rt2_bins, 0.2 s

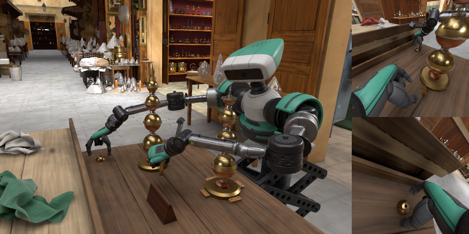R 780 -339 40, 0 0 -100, 91 -42 0, 77, tips 15 3 125, 24 95 126, 6 96 125, -10 40 66, -22 39 59. L 586 -48 90, -29 -49 -82, -86 50 1, 21, tips 15 -21 125, 15 -72 125, 6 -43 74, -10 -40 66, -21 -39 60. Base. Camera 950 877 578, -41 -87 -29, -91 42 2

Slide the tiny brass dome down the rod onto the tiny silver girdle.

0 127 129 115 128 128 128 87 128 129 128 128 121 128 128 119 128 128 128 128 128 128 128 128 128 128 128 128 128 199 128 128 128 128 128 128 128 128 128 128 128 128 128 128 128 128 128 128
